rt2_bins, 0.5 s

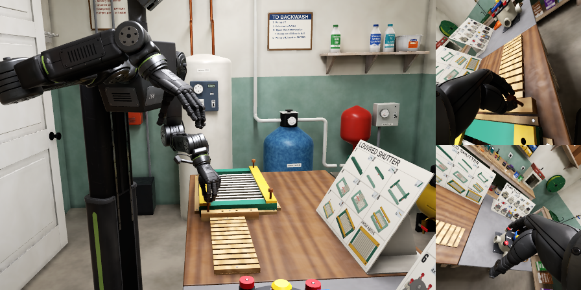R 400 -440 413, 0 0 -100, 100 0 0, 81, tips 13 -10 103, 18 89 104, 3 90 105, -11 90 102, -24 88 86. L 302 -33 80, 0 0 -100, -79 61 0, 11, tips 13 -28 105, 20 -51 105, 5 -52 105, -8 -34 51, -17 -33 46. Base. Camera 747 -1185 539, -32 92 -21, 94 33 -2

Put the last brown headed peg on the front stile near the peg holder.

0 128 128 128 128 128 128 0 128 128 128 128 128 128 128 128 128 128 128 128 128 128 128 105 168 151 128 128 128 255 128 125 126 128 129 127 128 130 127 128 127 127 128 127 127 128 128 128
